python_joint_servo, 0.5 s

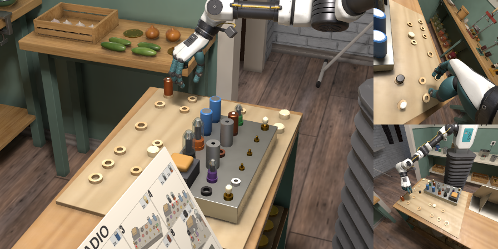R joints 14 54 67 77 -61 -45, 441 -576 104, 0 0 -100, 94 33 0, 34, tips 15 22 124, 24 71 126, 6 71 125, -10 40 66, -21 40 59. Torso joints 458. Base. Camera 638 881 882, -11 -84 -53, -99 13 0
arm.servo_j([0.238, 0.943, 1.166, 1.340, -1.066, -0.781])
arm.gripper.move(0.034)
arm.move_thumb(0.015, 0.022, 0.124)
arm.move_index(0.024, 0.071, 0.126)
arm.move_middle(0.006, 0.071, 0.125)
arm.move_ring(-0.010, 0.040, 0.066)
arm.move_little(-0.021, 0.040, 0.059)
torso.move(0.458)
base.move(0.000, 0.000, 0.000)

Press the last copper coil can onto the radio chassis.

arm.move_thumb(0.014, 0.022, 0.124)
arm.move_index(0.024, 0.072, 0.126)
arm.move_middle(0.006, 0.072, 0.125)
base.move(-0.050, -0.067, 0.104)
